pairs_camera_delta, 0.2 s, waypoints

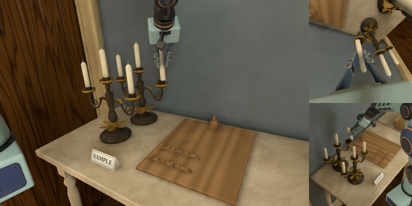R 29 -157 782, 0 49 87, -99 10 -6, 19. Camera 428, -8 -93 -37

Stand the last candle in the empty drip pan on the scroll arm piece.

position x=-4 y=-7 z=+10 rotation rx=+7.7 ry=-4.8 rz=-0.5 grip=-8
